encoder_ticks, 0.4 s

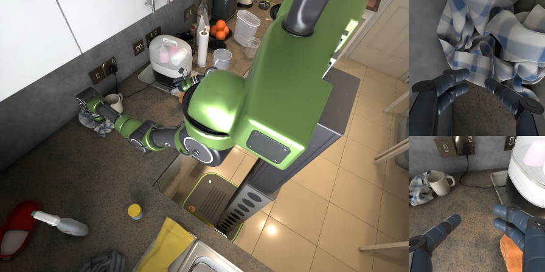R joints -3 -19 137 41 -67 74, 498 -138 1131, 82 0 -57, 0 -100 0, 45, tips 0 -32 145, 12 31 146, -12 31 146. L joints -2 38 55 0 -95 3, 768 198 986, 62 0 -79, -79 -1 -62, 21, tips 0 20 145, 12 -18 147, -12 -19 147. Torso joints 759. Base. Camera -16 473 1903, 23 -49 -84, -84 -54 9
2013,1828,3606,2517,1281,2886,45,0,-32,145,12,31,146,-12,31,146,2023,2478,2674,2052,971,2079,21,0,20,145,12,-18,147,-12,-19,147,759,0,0,2048

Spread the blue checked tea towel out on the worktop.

2013,1828,3607,2517,1282,2886,46,0,-32,145,12,31,146,-12,30,146,2026,2511,2570,2052,1042,2076,22,0,20,146,12,-19,147,-12,-19,147,759,0,0,2048
